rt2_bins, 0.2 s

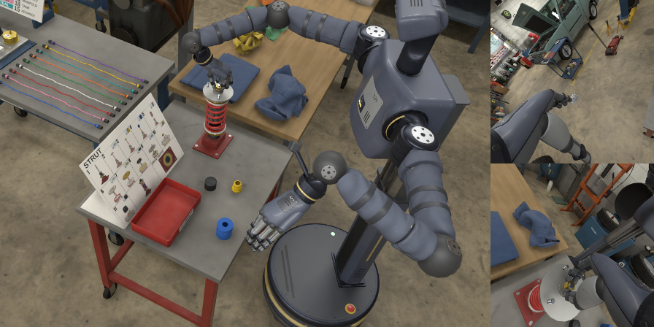R 538 -356 317, 0 -1 -100, -100 3 0, 13, tips 15 32 124, 23 58 125, 7 61 125, -10 43 56, -22 41 51. L 470 429 552, 0 0 -100, -91 -42 0, 96, tips 15 12 123, 21 -106 124, 4 -106 125, -13 -107 122, -28 -104 102. Base. Camera 694 1038 1512, -14 -64 -76, -99 8 11

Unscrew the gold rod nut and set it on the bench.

0 128 128 128 128 128 55 209 128 125 128 128 131 128 128 132 128 128 128 128 128 128 128 128 128 128 128 128 128 0 128 128 128 128 128 128 128 128 128 128 128 128 128 128 128 128 128 128
